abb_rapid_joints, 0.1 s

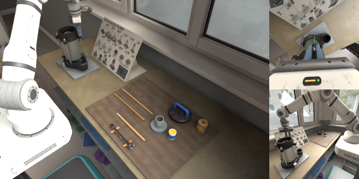R joints -42 44 73 0 63 70, 545 438 238, 0 0 -100, -47 -88 0, 14. Torso joints 563. Base. Camera 45 -650 809, 49 55 -68, 74 -67 -1
MoveAbsJ [-42.0,44.1,72.7,0.2,63.0,70.3], vmax, fine, tool0;
g_MoveTo 13.9;
Set_torso [562.6];
Set_base [0.0,0.0,0.0];

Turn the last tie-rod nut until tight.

MoveAbsJ [-42.0,43.8,73.3,0.1,62.6,98.3], vmax, fine, tool0;
g_MoveTo 8.9;
Set_base [-0.1,0.0,0.0];
